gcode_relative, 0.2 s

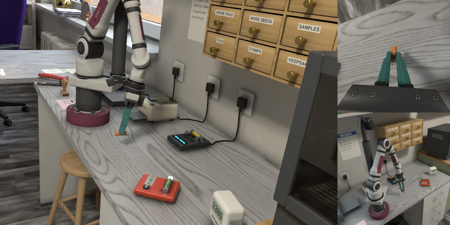R 174 214 62, 17 -15 -97, -91 -40 -10, 13. Camera 1168 592 517, -92 -21 -33, -26 96 11

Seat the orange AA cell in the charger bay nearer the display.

G91 G1 X-21.5 Y35.9 Z17.1 A3.3 B1.6 C-12.3 S0.0
